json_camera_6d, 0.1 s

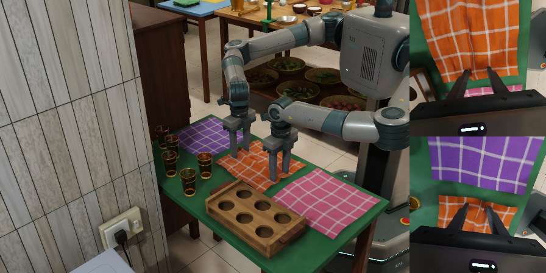R 139 58 1581, 7 85 52, 76 -38 52, 54. L 265 132 1445, 7 85 52, 76 -38 52, 54. Base. Camera 1648, -7 -85 -52
{"right": {"position": [0.139, 0.058, 1.581], "rotation": [-0.647, -0.362, 0.672, 0.760, -0.384, 0.525], "gripper": 0.054}, "left": {"position": [0.265, 0.132, 1.445], "rotation": [-0.642, -0.366, 0.674, 0.764, -0.382, 0.521], "gripper": 0.054}, "base": [0.000, 0.000, 0.000]}

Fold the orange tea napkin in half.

{"right": {"position": [0.139, 0.061, 1.583], "rotation": [-0.647, -0.361, 0.672, 0.759, -0.385, 0.525], "gripper": 0.054}, "left": {"position": [0.266, 0.135, 1.447], "rotation": [-0.643, -0.365, 0.673, 0.763, -0.382, 0.522], "gripper": 0.054}, "base": [0.000, 0.000, 0.000]}
